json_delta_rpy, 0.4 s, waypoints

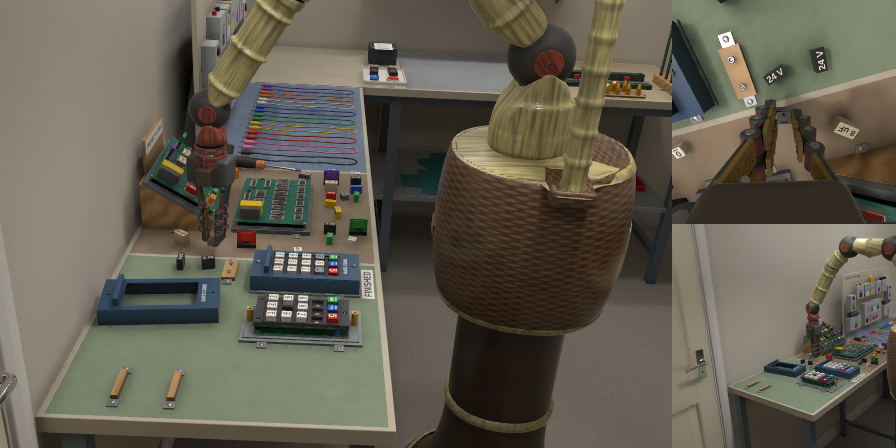R 673 66 59, 1 -1 -100, 99 -13 1, 17. Base. Camera 284 1449 797, 8 -89 -44, -99 -11 5

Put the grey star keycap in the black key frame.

{"arm": {"position": {"x": -54.7, "y": 53.7, "z": 32.9}, "rotation": {"roll": 0.2, "pitch": 0.2, "yaw": -16.1}, "grip": 0.06}, "base": {"forward": 0.0, "left": -0.1, "turn_left": 0.0}}
